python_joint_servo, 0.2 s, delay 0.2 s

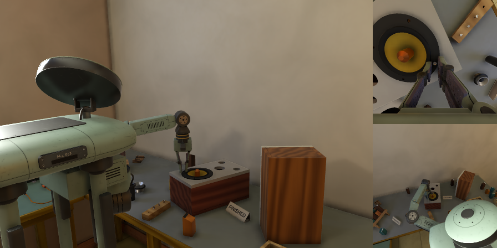R joints -66 111 78 98 68 98 99, 698 112 173, 0 0 -100, -70 71 0, 13. Torso joints 604. Base. Camera -332 -899 701, 71 67 -21, 69 -73 -3
arm.servo_j([-1.157, 1.933, 1.366, 1.717, 1.180, 1.713, 1.736])
arm.gripper.move(0.013)
torso.move(0.604)
base.move(0.000, 0.000, 0.000)

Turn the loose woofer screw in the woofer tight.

arm.servo_j([-1.181, 1.967, 1.390, 1.733, 1.145, 1.677, 0.821])
